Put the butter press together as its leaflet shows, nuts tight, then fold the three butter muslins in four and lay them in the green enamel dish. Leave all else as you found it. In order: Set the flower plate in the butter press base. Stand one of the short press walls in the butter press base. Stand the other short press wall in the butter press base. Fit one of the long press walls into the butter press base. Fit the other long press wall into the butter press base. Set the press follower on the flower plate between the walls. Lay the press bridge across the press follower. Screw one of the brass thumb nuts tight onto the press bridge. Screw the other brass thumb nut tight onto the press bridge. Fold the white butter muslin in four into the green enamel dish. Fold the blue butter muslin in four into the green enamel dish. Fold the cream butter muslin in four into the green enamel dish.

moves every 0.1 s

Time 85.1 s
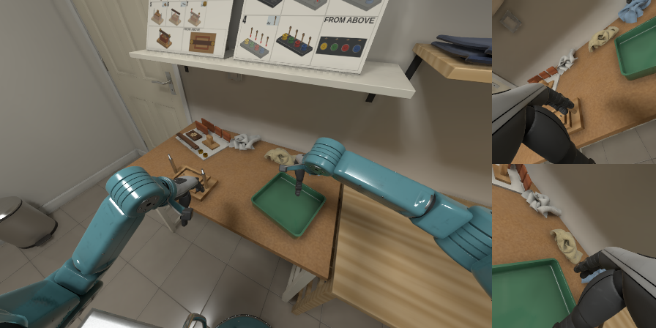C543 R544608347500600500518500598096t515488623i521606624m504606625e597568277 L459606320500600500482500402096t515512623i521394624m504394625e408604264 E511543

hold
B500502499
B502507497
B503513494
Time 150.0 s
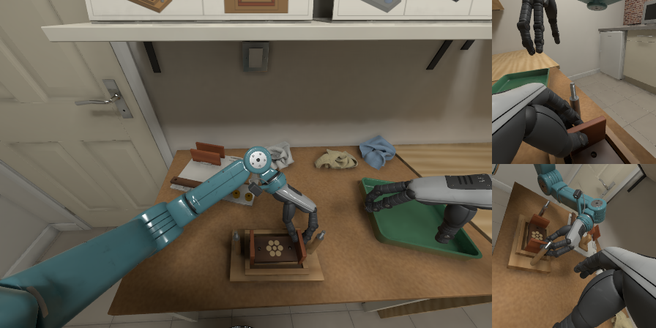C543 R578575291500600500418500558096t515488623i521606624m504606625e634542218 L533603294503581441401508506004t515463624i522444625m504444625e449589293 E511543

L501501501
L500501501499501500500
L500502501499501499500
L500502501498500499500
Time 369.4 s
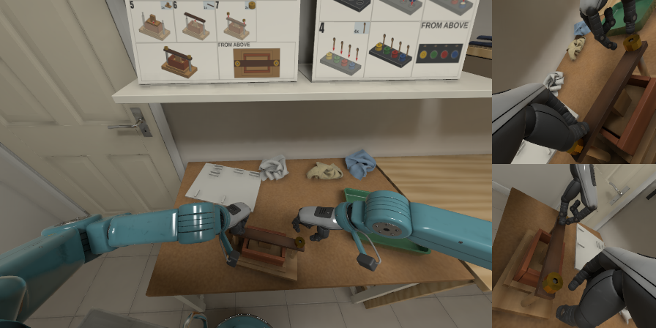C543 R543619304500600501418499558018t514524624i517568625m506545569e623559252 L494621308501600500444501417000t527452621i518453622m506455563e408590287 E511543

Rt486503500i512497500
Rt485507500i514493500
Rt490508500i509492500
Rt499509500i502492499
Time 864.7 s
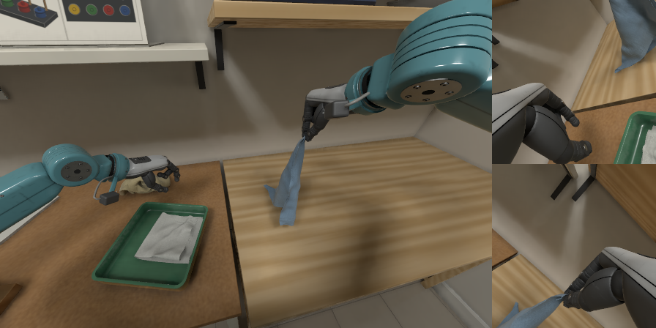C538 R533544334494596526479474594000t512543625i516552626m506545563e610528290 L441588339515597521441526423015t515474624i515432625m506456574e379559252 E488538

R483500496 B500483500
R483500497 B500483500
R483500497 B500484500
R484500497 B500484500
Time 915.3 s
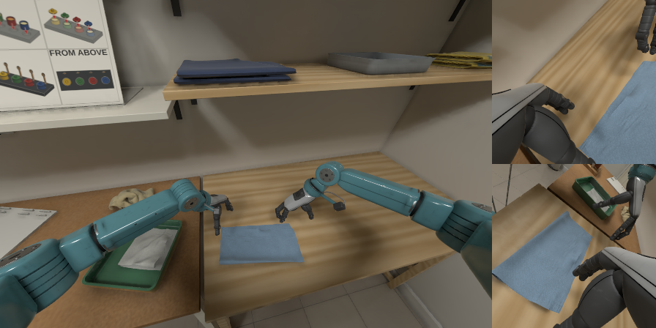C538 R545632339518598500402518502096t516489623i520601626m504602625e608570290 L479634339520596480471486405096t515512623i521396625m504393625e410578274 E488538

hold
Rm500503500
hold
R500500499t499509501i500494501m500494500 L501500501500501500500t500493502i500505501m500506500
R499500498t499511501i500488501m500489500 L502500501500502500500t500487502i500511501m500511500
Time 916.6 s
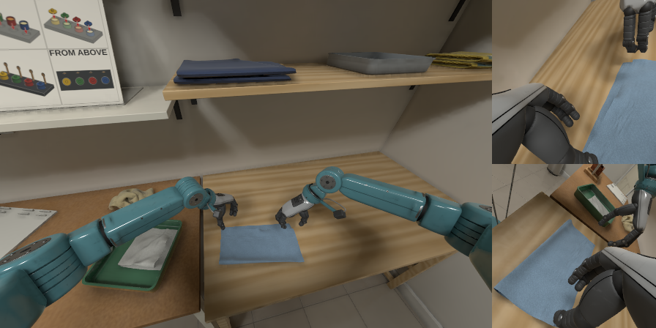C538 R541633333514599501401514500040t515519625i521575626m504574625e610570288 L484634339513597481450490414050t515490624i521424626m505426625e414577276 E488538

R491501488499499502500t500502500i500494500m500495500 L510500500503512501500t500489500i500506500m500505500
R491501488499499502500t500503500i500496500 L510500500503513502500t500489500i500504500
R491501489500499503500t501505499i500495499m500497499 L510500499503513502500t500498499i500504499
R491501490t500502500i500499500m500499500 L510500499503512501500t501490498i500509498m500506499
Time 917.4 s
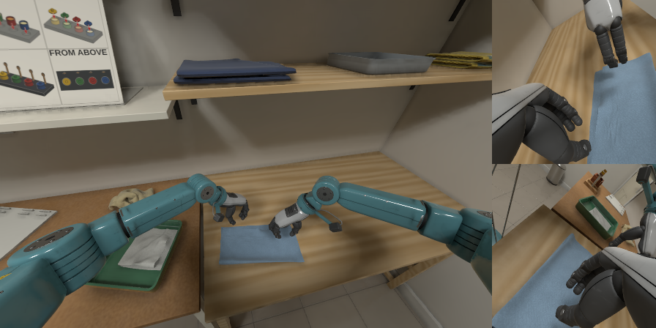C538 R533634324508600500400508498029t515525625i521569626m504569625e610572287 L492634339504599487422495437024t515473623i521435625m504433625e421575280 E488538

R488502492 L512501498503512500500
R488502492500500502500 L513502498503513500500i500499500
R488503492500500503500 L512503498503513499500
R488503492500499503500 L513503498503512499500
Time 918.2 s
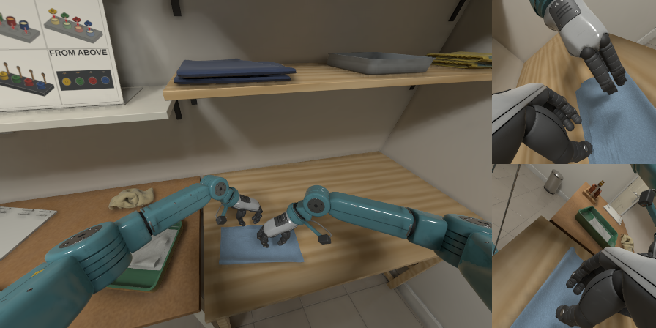C538 R522636317501600500400501496029t515525625i521569626m504569625e607576287 L503636337502600495405500470029t515475624i521431625m504431625e433576282 E488538

R487506495500500503500 L513506498503512500500e516495504
R487507496500500502500 L512507498503513500500e517492505
R487509497500499502500 L511509499503512500500e520494503
R487513498 L512513500502509500500e525498500
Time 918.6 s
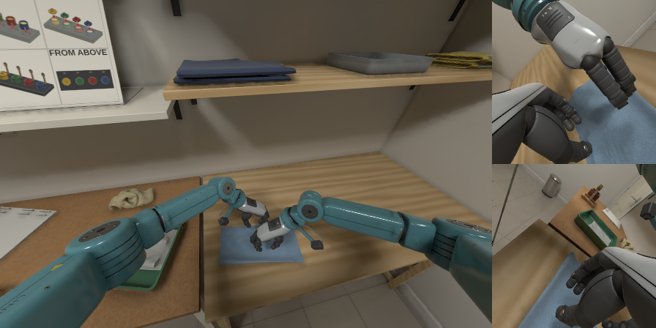C538 R516639316498600500400498495029t515525625i521569626m504569625e603580288 L508639337502600499401502488029t515475624i521431625m504431625e440575283 E488538

R489516499 L510516500501506499500
R493517500 L507518500500505499500
R496516500 L503517500
R499514500 L501514500
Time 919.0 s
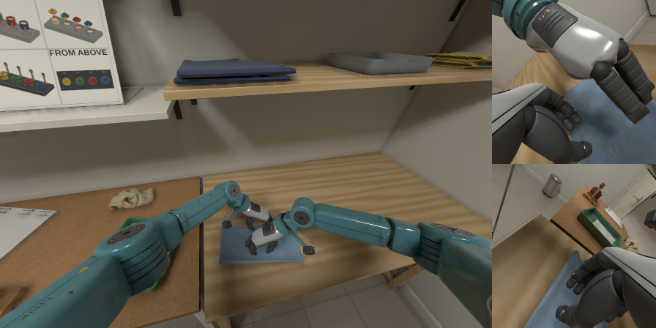C538 R512646315497600500400497495029t515525625i521569626m504569625e600584288 L511646337503600500400503496029t515475624i521431625m504431625e451576282 E488538

R500511500 L500511500
R500509500 L500508500
R500506500 L500506500
hold
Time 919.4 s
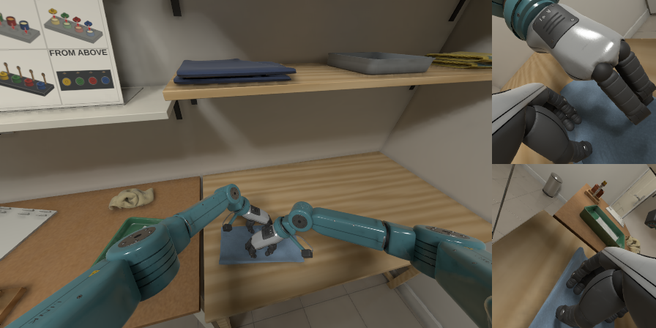C538 R512650315497600500400497495029t515525625i521569626m504569625e599585287 L511650337503600500400503495029t515475624i521431625m504431625e456576281 E488538

hold
hold
R500501500 L500501500
R500504500 L500503500
R500506500 L500504500
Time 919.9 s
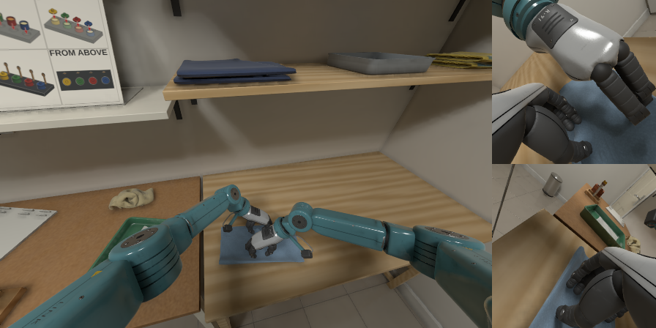C538 R512651316497600500400497495029t515525625i521569626m504569625e598586287 L511651337502600500400502495029t515475624i521431625m504431625e457576281 E488538

R499507500 L500504500
R499506499
R500505499 L501501499
hold
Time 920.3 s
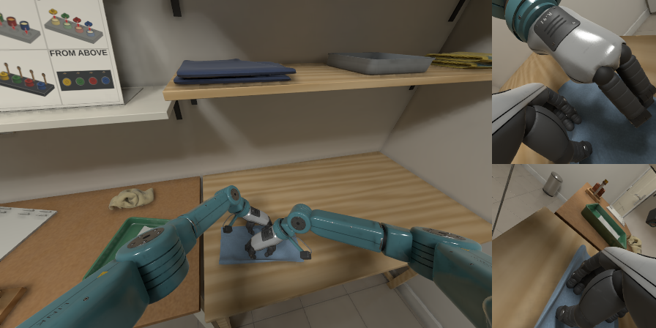C538 R512653316497600500400497495030t515524625i521569626m504569625e598586287 L511652337503600500400503495029t515475624i521431625m504431625e460575280 E488538

L500501500
R500503500t500501500 L500501500
hold
hold
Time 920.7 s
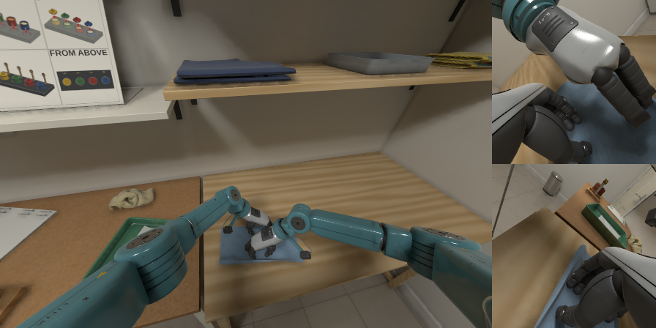C538 R512653316498600500400498495030t515524625i521569626m504569625e598586287 L511652336502600500400502495029t515475624i521431625m504431625e460576280 E488538

hold
L500501500
L500503499
hold
Rt500502500
Rt500502499
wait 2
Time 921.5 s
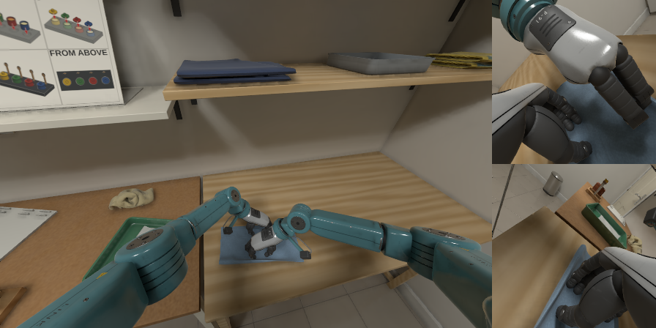C538 R512653316498600500400498495029t515525624i521569626m504569625e598586287 L511653336502600500400502495029t515475624i521431625m504431625e460576280 E488538

hold
L500502500
R500503499 L500503499
Rt500501501
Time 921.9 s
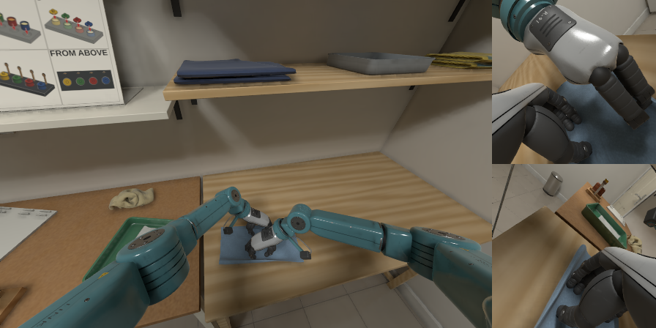C538 R512653316497600500400497495029t515525624i521569626m504569625e598586287 L512653336502600500400502495029t515476624i521431625m504431625e460576280 E488538

Rt500501501 L499502500
hold
hold
R501503500
L500503499
hold
hold
L499502500
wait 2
Rt500506500i500494500m500495500 Lt500495500i500504500m500504500
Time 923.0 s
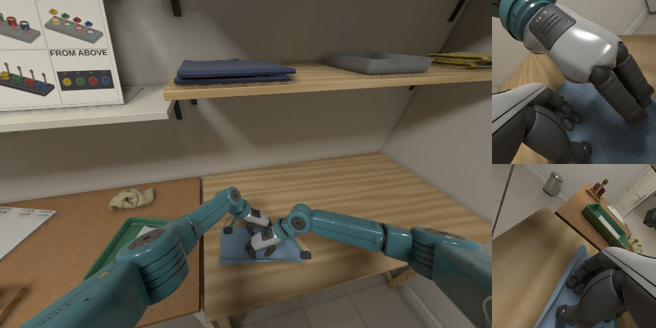C538 R512653316497600500400497495029t515525625i521569626m504569625e598586287 L511653336502600500400502495029t515475624i521431625m504431625e460576280 E488538

hold
Ri500494500m500495500 L500503499i500505500m500504500
R500502499t500506500i500494500m500495500 Lt500495500i500505500m500504500
Rt500506500i500494500m500495500 Li500505500m500504500
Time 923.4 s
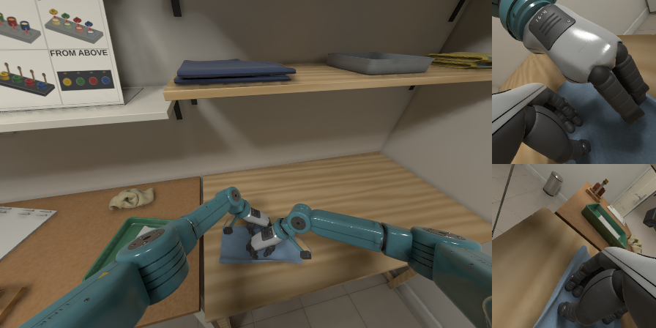C538 R512653316498600500400498495017t515530625i521562626m504563625e598586287 L512653336502600500400502495021t515472624i521437625m504436625e460576280 E488538

R500503500t500506500i500494500m500495500 L500502500t501495500i500505500m500505500
Rt500506500i500493500m500495500 Lt501495500i500505500m500505500
Rt500506500i500493500m500495500 Lt500495500i500505500m500505500
Rt500507499i500492499m500494500 L499502499t500494500i500505500m500505500
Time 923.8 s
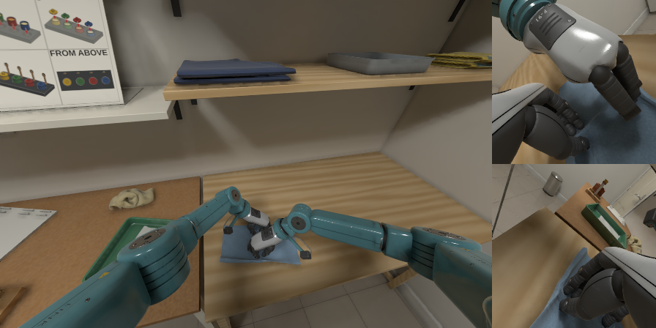C538 R512653316497600500400497495006t515535625i521555627m504557626e598586287 L512653336502600500400502495011t515468625i521442626m504442625e461576280 E488538

Rt500503499i500491498m500494500 Lt500494500i500506500m500505500
Rm500494500 Lt501494500i500506500m500505500
Ri500496499m500494500 Lt500493499i500506499m500505500
Rt500509498i499494498m500498499 Lt500492499i500506498m500505500
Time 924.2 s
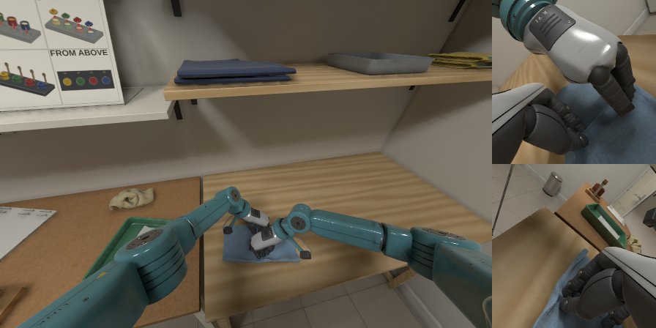C538 R512653316497600500400497495000t515535625i522551626m504549626e598586287 L511653336502600500400502495000t515463625i521449626m504448625e460576280 E488538

Rt502520493i498487495m500496497 Lm500506500
Rt503530487i497480491m501493495 Lt501490497i499506498m501503498
R501503499t504530486i498480490m501492495 Lt502478492i498513495m501506496
Rt505528487 Lt504468486i497520491m501509494
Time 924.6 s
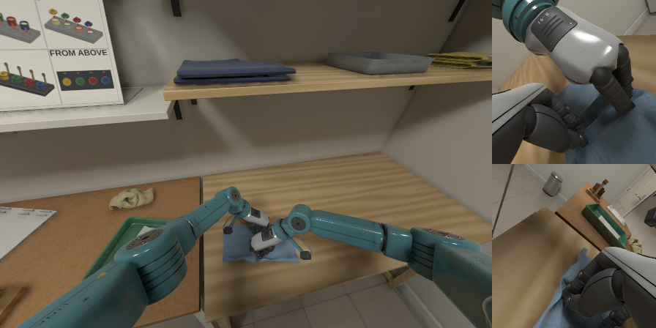C538 R512653316497600500400497495000t514542623i521547625m505547624e598586287 L511653336502600500400502495000t515463625i521450626m504449625e459576280 E488538

R500503500 Lt504466484i498522489m501511494
hold
hold
hold
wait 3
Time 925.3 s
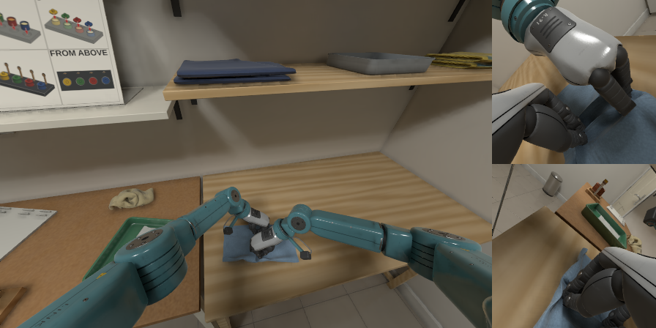C538 R512653316497600500400497495000t514542624i521547625m506547624e598586287 L512653336503600500400503495000t515461625i521449626m504452624e459576280 E488538

hold
hold
L499503500
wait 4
L499502500
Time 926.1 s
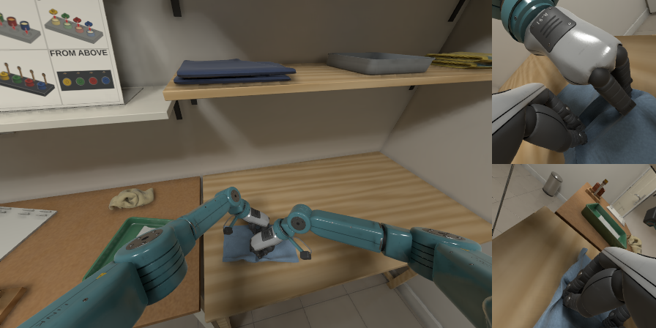C538 R512653316497600500400497495000t514542624i521547625m506547624e598586287 L512653336503600500400503495000t515460625i521449626m504452624e459576280 E488538

hold
hold
L499503501
hold
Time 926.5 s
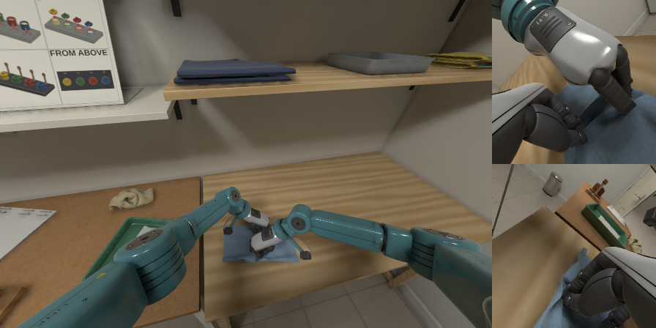C538 R512653316497600500400497495000t514542624i521547625m506547624e598586287 L512653336503600500400503495000t515460625i521448626m504452624e460576280 E488538

hold
hold
R500504499
hold
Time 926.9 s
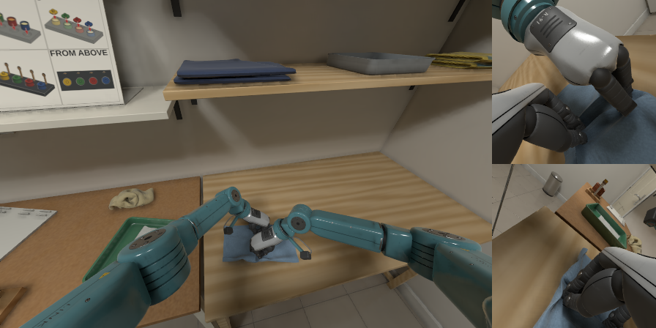C538 R512653316497600500400497495000t514542624i521547625m506547624e598586287 L512653336502600500400502495000t515460625i521448626m504452624e461576280 E488538

R500503499 L498502500
hold
hold
hold
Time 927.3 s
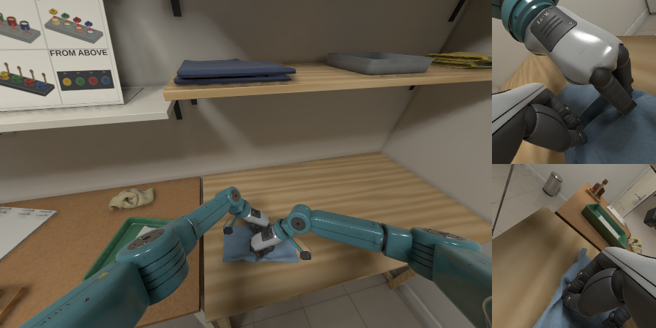C538 R512653316497600500400497495000t514542624i521547625m506547624e598586287 L512653336502600500400502495000t515460625i521448626m504452624e460576280 E488538

Le508497499
hold
hold
hold
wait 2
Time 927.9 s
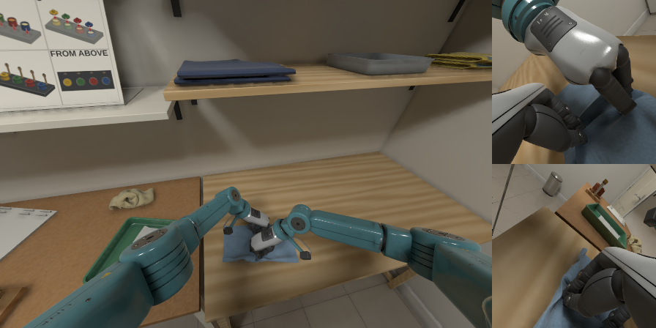C538 R512653316497600500400497495000t514542624i521547625m506547624e598587287 L512653336503600500400503495000t516460625i521449626m504452624e462575280 E488538

hold
hold
hold
hold
hold
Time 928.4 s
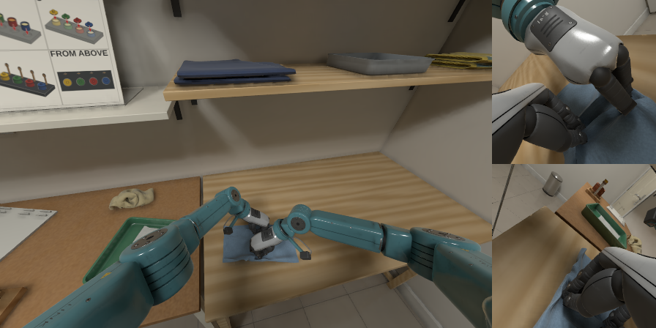C538 R512653316497600500400497495000t513542624i521547625m506547624e598587287 L511653336502600500400502495000t515460625i521449626m504452624e462575280 E488538

R500500500 L499499501e489504502
R500497500 L499496500e480508504
R500492500 L500491500e476505504
R500487500i498481490 L500488499
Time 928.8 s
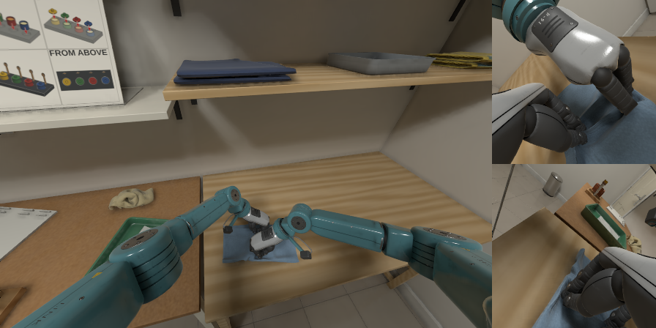C538 R512652315497600500400497495000t514542624i521547625m506547624e598586287 L511651336502600500400502495000t515460625i521449626m504452624e456577280 E488538

R500486500 L500486499
R500486500 L500486500
R500486500 L500486500
R501486500i498483491m499493496 L500486500
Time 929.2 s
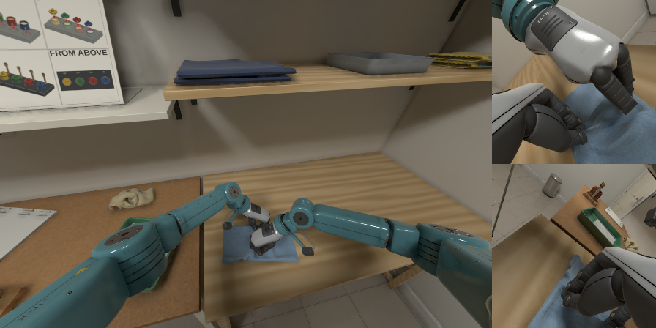C538 R512645315497600500400497495000t514543623i521548625m506548624e600584288 L511645336502600500400502495000t515460625i521449626m504452624e449576282 E488538

R500486500 L500486500
R500486500t504519491i499488494m499496498 L500486500
R500489500t503510496i500493497m500499499 L500489500
R500493500t501501499i499499500m500501501 L500492500
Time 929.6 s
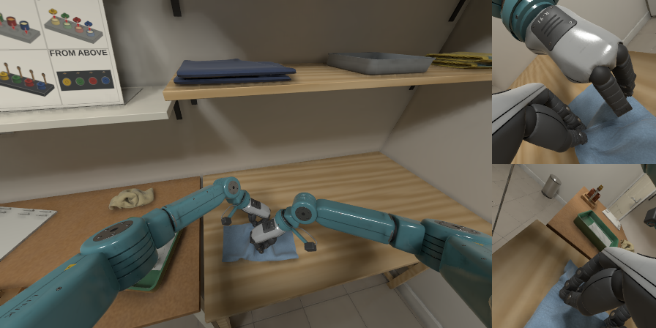C538 R512640315497600500400497495000t514546622i525546624m503548624e601582289 L511640336502600500400502495000t515460625i521449626m504452624e445574283 E488538

R499496500t500496501i497504501m500502501
Rt500497500
R500500500
Ri501502500
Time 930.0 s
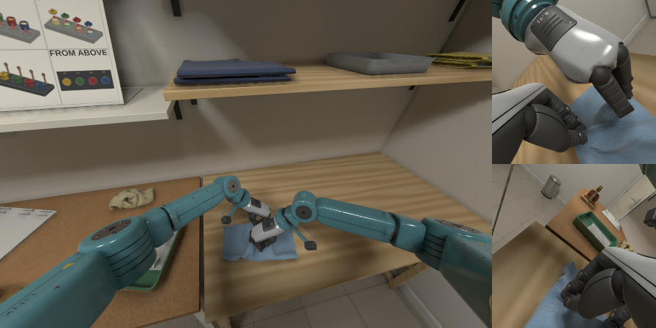C538 R512639315497600500400497495000t512542623i521547625m503550625e601581289 L511639336502600500400502495000t515460625i521449626m504452624e444574283 E488538

hold
hold
R500500500 L500499500
Rt501500500
Rm501499500e502503502 Le494504503
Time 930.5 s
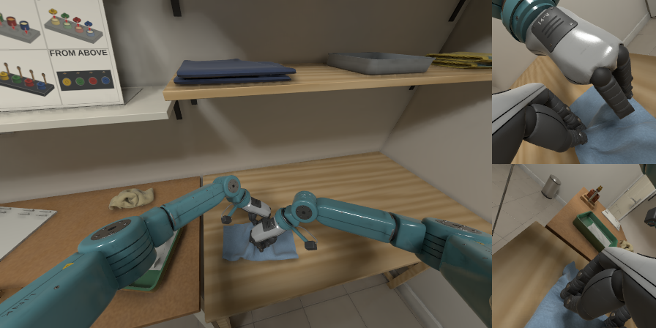C538 R512638315497600500400497495000t512542623i522547624m503550625e601581289 L511638336502600500400502495000t515460625i521449626m504452624e444574283 E488538

R500499500e503506504 Le491507505
Re503508504 Le489509506
Rm500499499e503509504 L500498500e489509507
Re504511505 Le488510508
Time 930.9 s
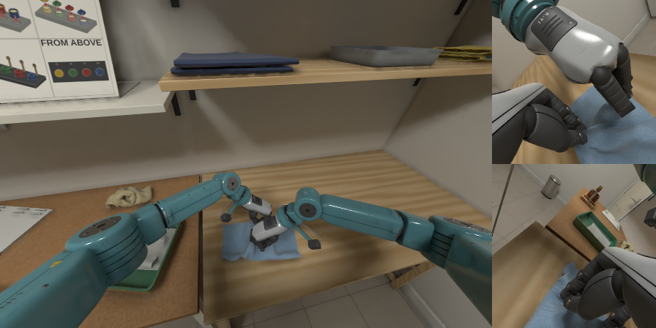C538 R513632313497600500400497495000t512541623i522547624m504550625e603578288 L512632334502600500400502495000t515460625i521449626m504452624e440571284 E488538

Ri501504501e504512506 Le488511509
Re504513507 Le488512509
Re503514507 Le489513509
Re503514507 Le490512509
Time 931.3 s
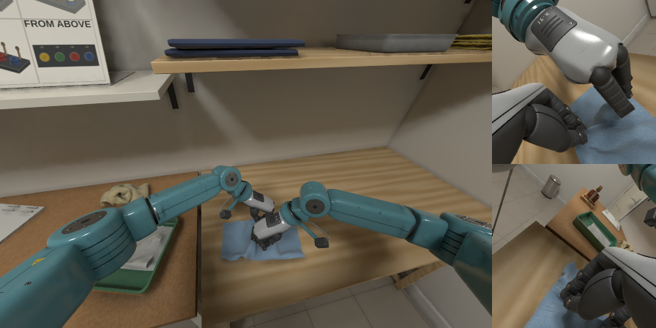C538 R513624310497600500400497495000t512541623i522547625m504550625e605575288 L512624331502600500400502495000t515460625i521449626m504452624e436568284 E488538

Re503513508 Le491512509
Re503513508 Le491512509
Re502514508 Le492512509
Re502514508 Le493512509
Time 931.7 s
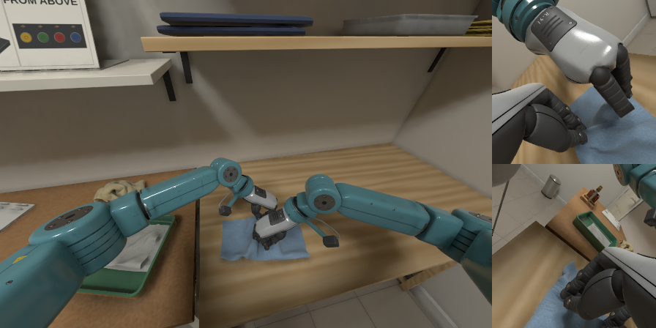C538 R514615306497600500400497495000t512541623i522547625m504550625e607572287 L513615327502600500400502495000t515460625i521449626m504452624e433564284 E488538

Re501514509 Le493512509
Re501513509 L500500500e494511509
R500501500e501511507 L500501500e495509508
R500501500e500509505 Le497507506
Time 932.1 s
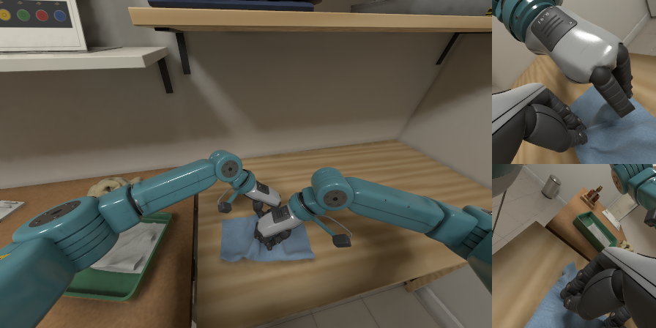C538 R515607303497600500400497495000t512541623i522547625m504550625e608570287 L514607323502600500400502495000t515460625i521449626m504452624e430561284 E488538

Re500506504 Le498505504
L500501500
hold
Rt501500500
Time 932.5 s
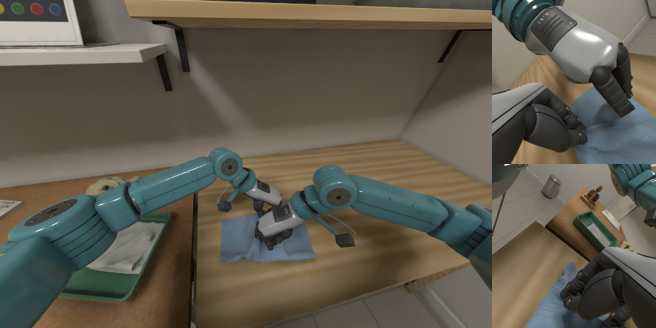C538 R515606302497600500400497495000t512541623i522547625m504550625e608570287 L514605323502600500400502495000t515460625i521449626m504452624e430561284 E488538

hold
hold
R500502501t501499500i502506502 L500503501500501500500
R499503502500501500500t501496500i502510503m500503500 L500505502
R499504503t500491501i501512502m500508501 L500507503
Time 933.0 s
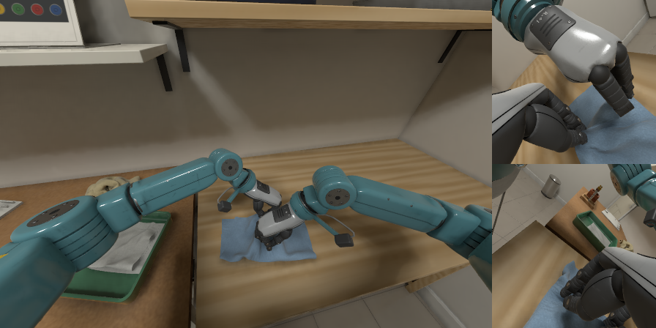C538 R515606302497600500400497495000t513540623i524551626m504550625e608570287 L514606323502600500400502496000t515460625i521449626m504452624e431561284 E488538

R499505504500501500500t500491501i500512501m500509500 L500509504500501500500
R499507505500501500500t501494501i500510501 L500511504
R500508505500501500500t501498501i499507500 L500511504500501500500
R500508504500501500500t501500500i499500498 L500511504
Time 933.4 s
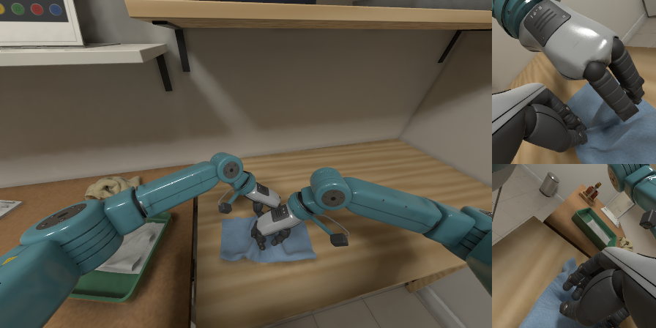C538 R515609304497600500400497497015t513532624i523564628m504559625e608571287 L514611325502600500400502498000t515460625i521449626m504452624e432563284 E488538

R499509503500501500500t501501500 L500512503
R499510503i499497498 L500512503
R500512503t501501500 L500512503
R500512502 L500511502
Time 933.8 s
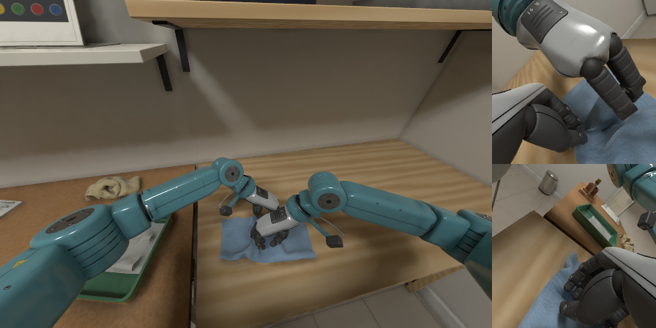C538 R514613306497600500400497498012t514533624i522560625m504559625e607573286 L514616326502600500400502498000t515460625i521449626m504452624e434566283 E488538

R500512501t501501500i499499500 L499510501
R500511501 L499508501
R500511500 L500507500
R500509500 L501505500
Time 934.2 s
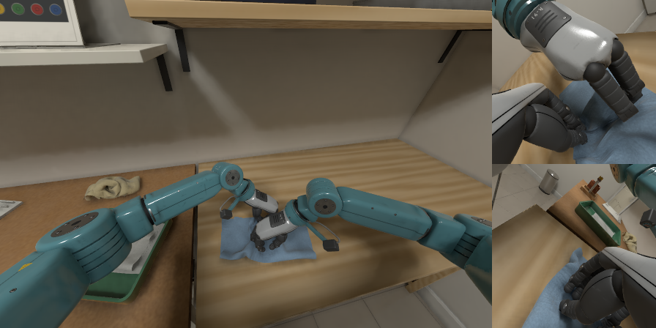C538 R514618306497600500400497498011t515534624i521559625m504559625e607575285 L514619326502600500400502498000t515460625i521449626m504452624e435568283 E488538

R500506500t500502500i500498500m500499500 L500503500
Rt501508498i500494498m501497499
Rt501512496i500491497m501496498
Rt501509497i500494498
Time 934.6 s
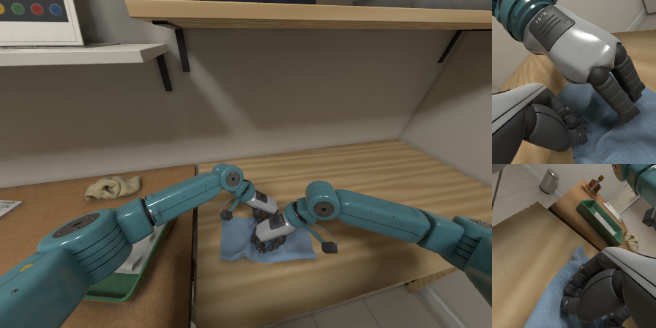C538 R514620306497600500400497498000t516540622i521554624m504557624e607575285 L514620326502600500400502498000t515460625i521449626m504452624e435568283 E488538

Rt499494502i500506502m500503501
hold
hold
hold
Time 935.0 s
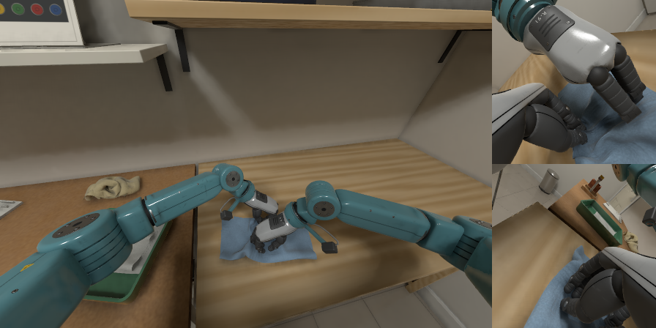C538 R514620306497600500400497498009t515535624i521559625m504559625e607575285 L514620326502600500400502498000t515460625i521449626m504452624e435568283 E488538

R500501500 L500501500
hold
R500501500
R500501500
R500502500
hold
R500502500
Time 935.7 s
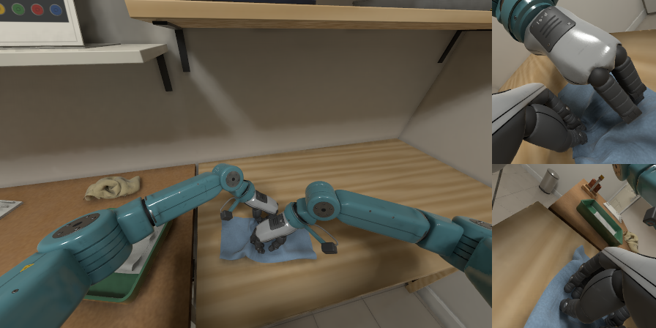C538 R514620306497600500400497498010t515534624i521560626m504560625e607575285 L514620326502600500400502498000t515460625i521449626m504452624e435568283 E488538

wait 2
R500500500
hold
Rt501499501
hold
Rt501495501i500504500m500504501 Lt503470486i498522490m501507496
Rt501491500i500506500m500506500 Lt502482492i499511495m501499499
Rt500491500 Lt500501498i500495500m500488501
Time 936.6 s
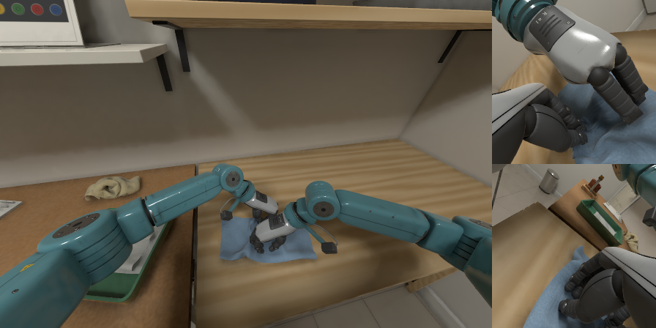C538 R514620306497600500400497498016t516531625i521563626m504563625e607575285 L514620326502600500400502498000t515460625i521449626m504452624e435568283 E488538

Rt500492500 Lt500511499i500487500m500483501
Lt500514500i500488499m500483501
Rt500496500 Li500487499
Rt500498500 Lt500505501i500494500m500497501
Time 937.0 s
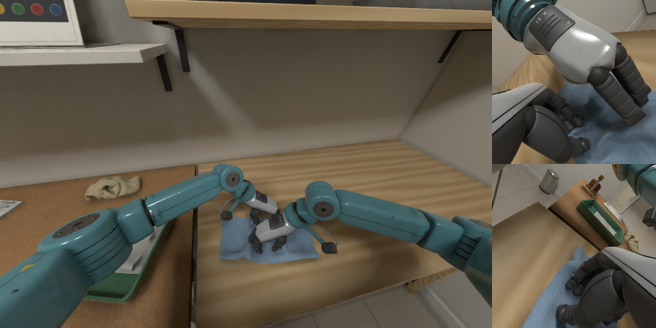C538 R514620306497600500400497498025t515525624i521565626m504565625e607575285 L514620326502600500400502498022t515472624i521436625m504434625e435568283 E488538

Li500498500
Rt500498500 Lt500499500m500501500
Rt500504499i500497499m500499500
Rt500509498i500494498m500498499
Rt501514497i500491498m500496499
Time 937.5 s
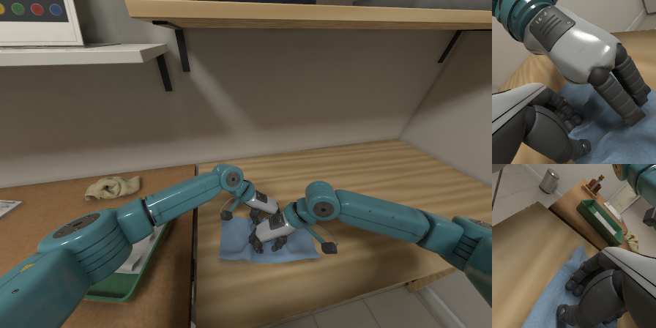C538 R514620306497600500400497498021t515528624i521563625m504565625e607575285 L514620326502600500400502498023t515472624i521434625m504434625e435568283 E488538

Rt501513497i500493498
R500498500t501507498 L500497500
R501495500t499491503i500509502m500504501 L500494500
R501490500 L500490500
